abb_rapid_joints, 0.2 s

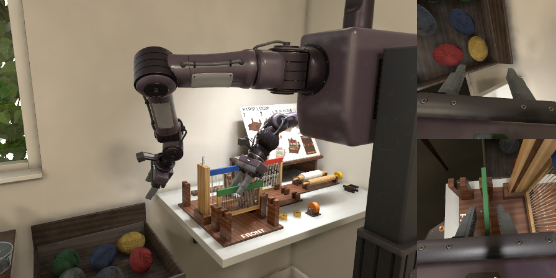R joints 62 17 -96 100 -39 -17 -115, 342 173 144, -1 64 -77, 100 0 -1, 34. L joints 94 72 -131 103 -25 -34 5, 528 425 136, 57 23 -79, 82 -28 50, 70. Torso joints 806. Base. Camera -480 743 537, 85 -48 -21, -49 -87 0
T_ROB_R: MoveAbsJ [61.9,17.1,-96.0,100.3,-38.9,-16.8,-114.9], vmax, fine, tool0;
T_ROB_R: g_MoveTo 34.2;
T_ROB_L: MoveAbsJ [93.9,72.2,-131.0,102.9,-24.8,-34.0,5.2], vmax, fine, tool0;
T_ROB_L: g_MoveTo 69.7;
Set_torso [806.5];
Set_base [0.0,0.0,0.0];

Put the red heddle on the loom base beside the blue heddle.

T_ROB_R: MoveAbsJ [62.2,17.5,-95.7,100.9,-39.4,-16.8,-114.5], vmax, fine, tool0;
Set_base [0.0,-0.1,0.0];
